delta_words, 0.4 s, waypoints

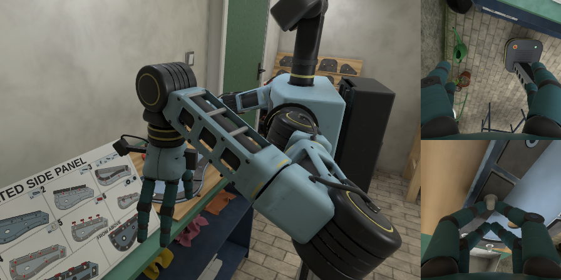R -177 574 1049, 1 96 -26, 100 0 3, 10, tips 19 -13 131, 19 13 131, -19 6 132, -19 -7 132. L -59 320 438, 0 100 0, 22 0 98, 112, tips 19 66 131, 19 -66 131, -19 -66 131, -19 66 131. Base. Camera 1444, 2 38 92, 100 -5 0

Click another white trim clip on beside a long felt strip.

R down 4 close 10t500506498i500492497m500489495r500510495 L right 0 tipaway 0 B500500500
